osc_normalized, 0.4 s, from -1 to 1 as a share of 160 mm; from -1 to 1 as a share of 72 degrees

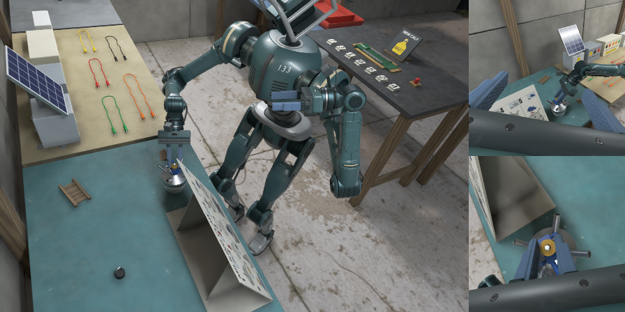R 522 -41 126, 40 49 -77, 78 -62 0, 23. L 351 198 466, 64 -74 -21, -76 -56 -33, 110. Base. Camera 1022 602 983, -57 -44 -70, -69 71 12

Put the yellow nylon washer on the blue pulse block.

[-0.001, -0.002, -0.004, 0.000, 0.000, 0.000, 0.70, 0.000, 0.000, 0.000, 0.000, 0.000, 0.000, -1.00, 0.000, 0.000, 0.000]
